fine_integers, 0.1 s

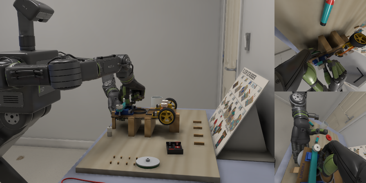R 461 37 927, 0 0 -100, 34 94 0, 0, tips 17 39 105, 19 51 106, 6 44 69, -10 41 61, -21 40 56. L 432 51 949, 47 -79 41, -13 39 91, 96, tips 15 26 115, 21 -120 115, 4 -121 117, -12 -121 113, -29 -117 92. Base. Camera 699 -1193 1221, -17 97 -18, 99 17 -1
46082,3662,92712,5379,30906,48,0,1716,3943,10549,1948,5074,10610,649,4409,6864,-985,4079,6109,-2098,3966,5553,43227,5132,94950,11070,3553,4000,9600,1531,2611,11466,2118,-11976,11539,374,-12085,11696,-1237,-12079,11264,-2857,-11728,9215,0,0,0

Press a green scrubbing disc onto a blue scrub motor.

46057,3526,91474,5372,30931,-44,50,1817,4444,10351,2047,4625,10513,643,4418,6865,-991,4140,6046,-2056,3961,5546,43293,5074,95478,11071,3550,3999,9600,1516,2553,11514,2073,-11950,11536,376,-12088,11696,-1249,-12130,11259,-2805,-11794,9166,4,-6,-4
